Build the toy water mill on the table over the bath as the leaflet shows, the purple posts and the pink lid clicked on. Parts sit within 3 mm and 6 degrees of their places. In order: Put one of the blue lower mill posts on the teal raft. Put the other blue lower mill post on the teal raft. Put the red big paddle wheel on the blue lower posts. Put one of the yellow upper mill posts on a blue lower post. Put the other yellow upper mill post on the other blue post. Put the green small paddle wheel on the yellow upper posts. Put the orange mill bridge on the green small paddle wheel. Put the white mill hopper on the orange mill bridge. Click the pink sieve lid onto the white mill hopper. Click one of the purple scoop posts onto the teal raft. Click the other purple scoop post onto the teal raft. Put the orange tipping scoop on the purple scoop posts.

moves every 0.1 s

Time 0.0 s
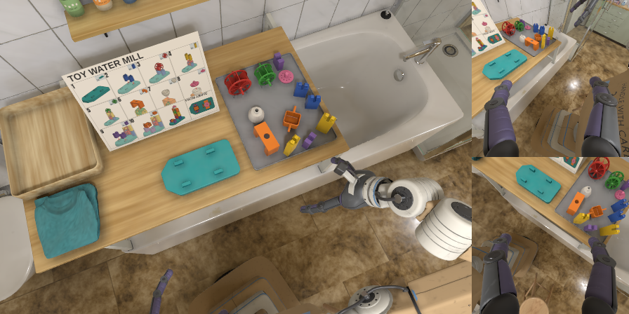C571 R552682293456585530557500582126t500426646i500574647e630639247 L478679232554552566583479448126t500575646i500426647e392662173

R500498498 L500499498
R500496498 L500496498
R500489498e499485494 L500489498e502495505
R500480498e499474491 L500480498e502489507
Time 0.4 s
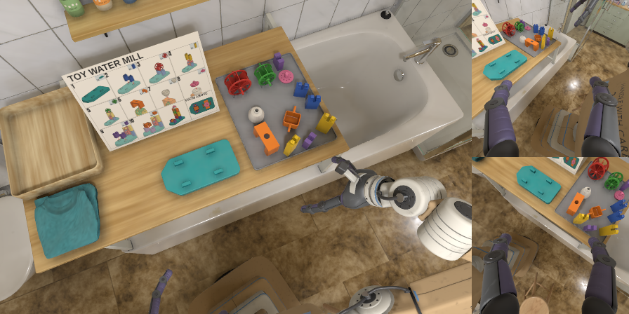C571 R552679293456585530557500582126t500426646i500574647e630636246 L478676232554552566583479448126t500575646i500426647e393660174

R500475498e499470492 L500476498e502485506
R500477499e499472494 L500478499e502484504
R500482499e499477495 L500483499e501488504
R500491499e499487497 L500491499e501496503
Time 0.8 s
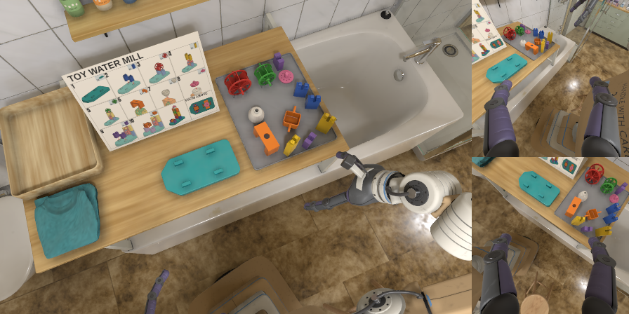C571 R552671293456585530557500582126t500426646i500574647e629625243 L478668232554552566583479448126t500575646i500426647e394654176

Re499495498
hold
hold
hold
L499499498 B504501497
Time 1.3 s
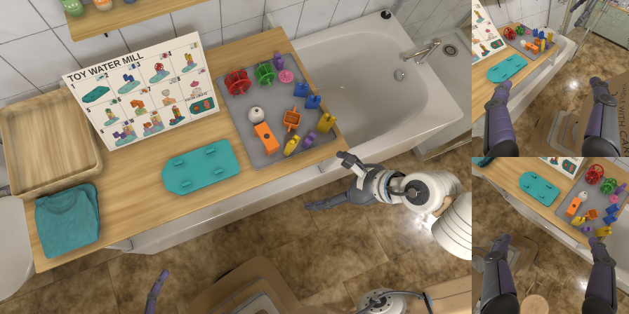C571 R552671293456585530557500582126t500426646i500574647e629624242 L478668232554552566583479448126t500575646i500426647e394654176

B513502490
B522503483
B531504477
B538505472
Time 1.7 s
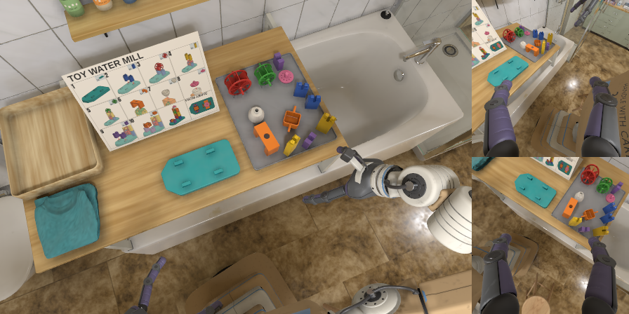C571 R552671297457585532560500580126t500426646i500574647e626624244 L475668240557552564581479445126t500575646i500426647e388654188

B543506468
B545506466
B544505467
B541505469
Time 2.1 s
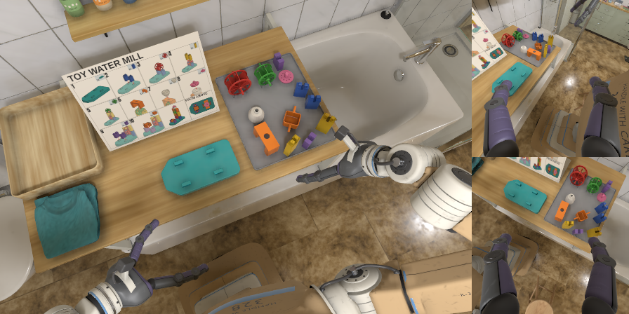C571 R550671308461585536568500574126t500426646i500574647e621624247 L469668258563552558575479437126t500575646i500426647e378654214

L502498497 B536505473
B528504478
B520503485
B510502493
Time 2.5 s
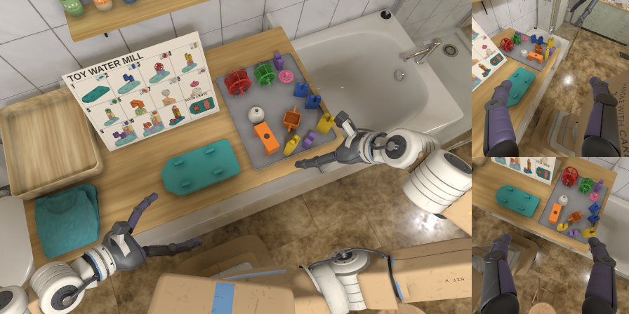C571 R551671315463585538572500569126t500426646i500574647e617624249 L466668271567552553571479432126t500575646i500426647e373653233

hold
hold
hold
hold
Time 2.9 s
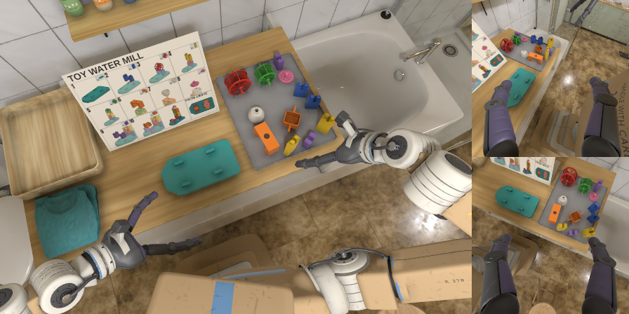C571 R551671315463585538573500569126t500426646i500574647e617624249 L466668271567552553570479432126t500575646i500426647e372653234

hold
R500498499500501501500
R503498501499505503500
R506498505498510507500
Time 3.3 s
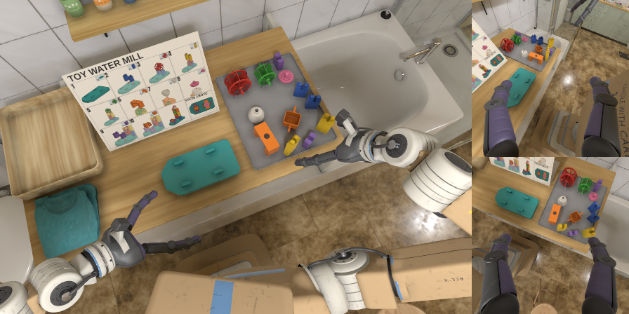C571 R552671316463584539574502567126t500426646i500574647e617624250 L466668271567552553570479432126t500575646i500426647e372654234

R509498510496516511500e507510500
R512499513494522515500e509513499
R515501517492527519500e511518500
R518503520489532523500e513524503 L500499498
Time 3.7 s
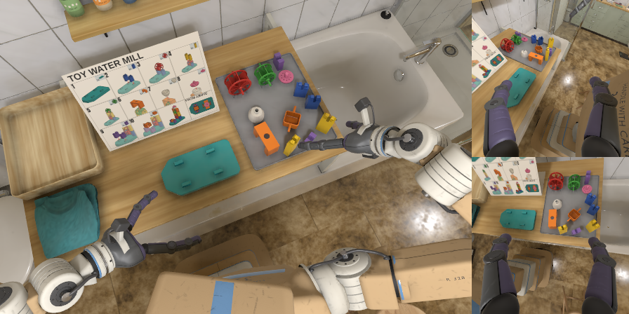C571 R556671322457579544588525541126t500426646i500574647e621631249 L466668271567552553570479432126t500575646i500426647e372654234

R520508522486536526500e513528505
R520513524483539529500e512530507
R518518526481540531500e510533511
R515523527478541532500e508534515
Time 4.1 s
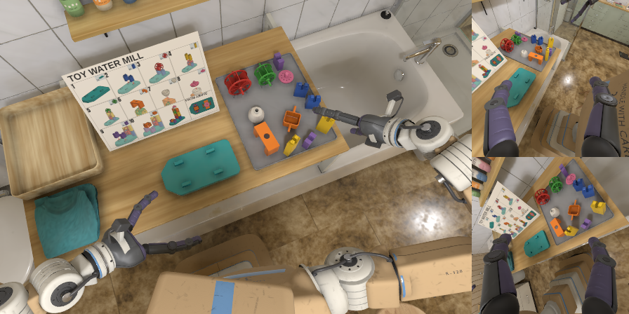C571 R565677333451571550575564482126t500426646i500574647e626644252 L466668271567552553570479432126t500575646i500426647e372654234

R510529527475541532500e504534520
R504535528471542532500e501534526
R498539527470542531500e496532530
R493540526470541527500e493527532
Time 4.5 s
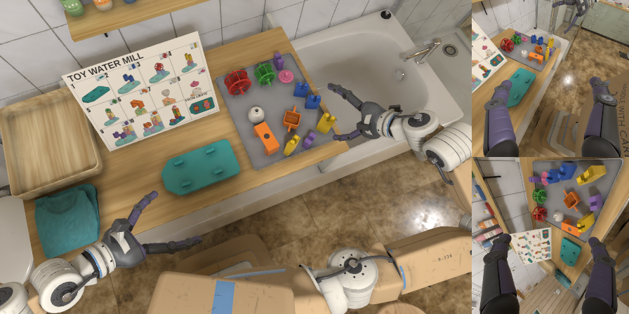C571 R567691345449568552514566427126t500426646i500574647e627658262 L466668271567552553570479432126t500575646i500426647e372654234

R488541524470540524500e489521535
R485538522471539520500e485517535
R485535521474538517500e483513535
R487532520477538513500
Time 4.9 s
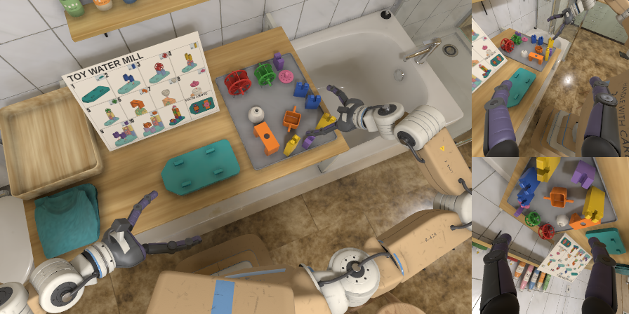C571 R562708355455575549452526416126t500426646i500574647e622665276 L466668271567552553570479432126t500575646i500426647e372653234

R490526519480537509500e479497531 Le500501500
R495519517484535506500e479487528 Le500502500
R501512519488537504500e478483525
R506508519492536502500e477484524
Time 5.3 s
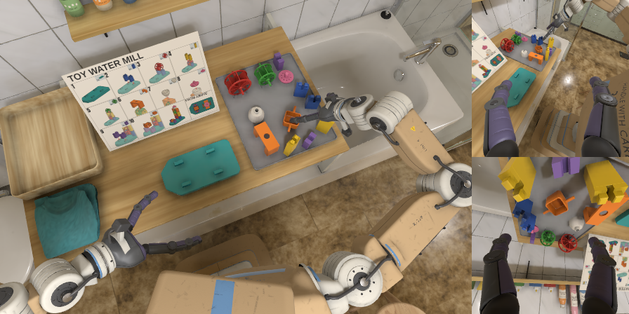C571 R560718364471582549414501448126t500426646i500574647e613662288 L466668271567552553570479432126t500575646i500426647e372653234

R509502516496531500500e480484519
R512497515499527500500e482485516
R513494514501524500500e484483512
R512492511502520499500e487487509
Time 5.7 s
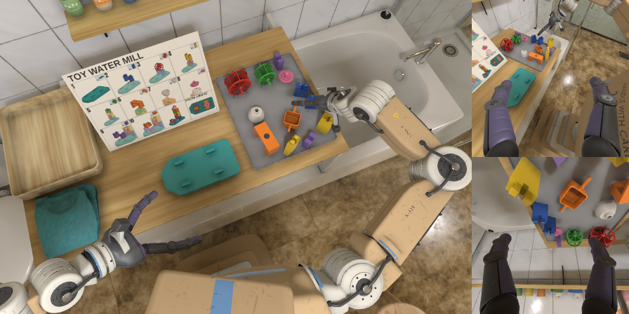C571 R566718371491584554401499486126t500426646i500574647e607656293 L466668271567552553570479432126t500575646i500426647e372653234

R511491508503516499500e489489507
R508493505503511499500e492492505
R504495503502506499500e495496503
Re496498503
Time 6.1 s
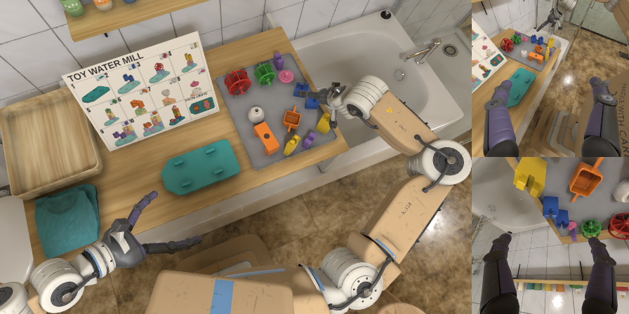C571 R570715375502582557400500504126t500426646i500574647e604653295 L466668271567552553570479432126t500575646i500426647e372653234

hold
R499498498
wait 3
R499498498
R499497497
hold
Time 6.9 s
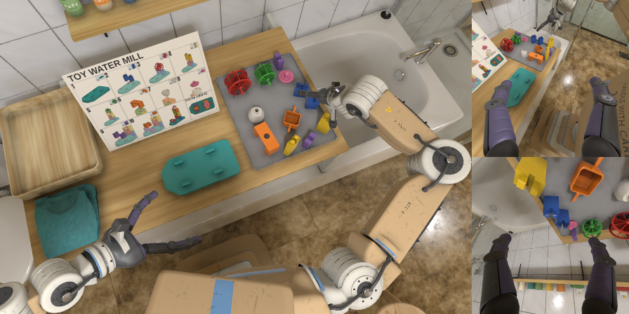C571 R570715374502582557400500504126t500426646i500574647e604652295 L466668271567552553570479432126t500575646i500426647e372653234

hold
hold
R500505500t500509500i500491500
R500512501t500512500i500488500
